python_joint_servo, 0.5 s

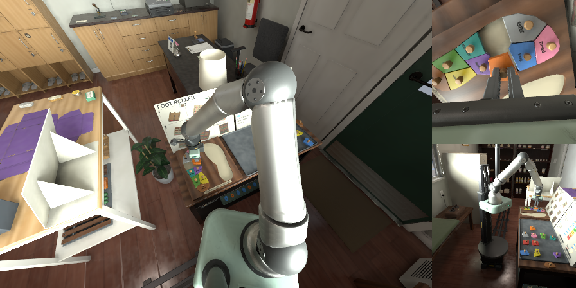R joints -19 38 33 114 -33 37 -33, 369 329 73, 0 0 -100, 96 28 0, 11. Torso joints 491. Base. Head 10 54. Camera 4 162 733, 58 10 -81, 17 -99 0
arm.servo_j([-0.328, 0.658, 0.568, 1.994, -0.575, 0.652, -0.579])
arm.gripper.move(0.011)
torso.move(0.491)
base.move(0.000, 0.000, 0.000)
head.move(0.169, 0.943)

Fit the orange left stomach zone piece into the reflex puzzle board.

arm.servo_j([-0.358, 0.711, 0.528, 1.990, -0.616, 0.613, -0.560])
arm.gripper.move(0.000)
